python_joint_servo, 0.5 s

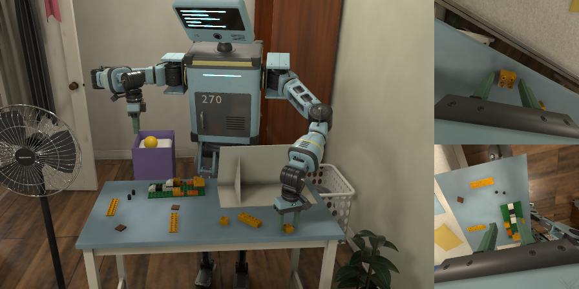R joints 96 72 -77 127 94 -98 -50, 349 -330 313, 0 0 -100, -97 -25 0, 41. L joints 81 36 -100 63 84 -63 57, 535 316 24, 0 0 -100, 46 -89 0, 52. Torso joints 500. Base. Camera 1725 229 828, -92 -14 -38, -15 99 0
right.servo_j([1.684, 1.264, -1.336, 2.214, 1.635, -1.704, -0.876])
right.gripper.move(0.041)
left.servo_j([1.411, 0.632, -1.741, 1.097, 1.473, -1.096, 0.990])
left.gripper.move(0.052)
torso.move(0.500)
base.move(0.000, 0.000, 0.000)

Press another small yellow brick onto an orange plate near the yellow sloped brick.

left.servo_j([1.400, 0.624, -1.739, 1.082, 1.471, -1.087, 0.976])
left.gripper.move(0.012)
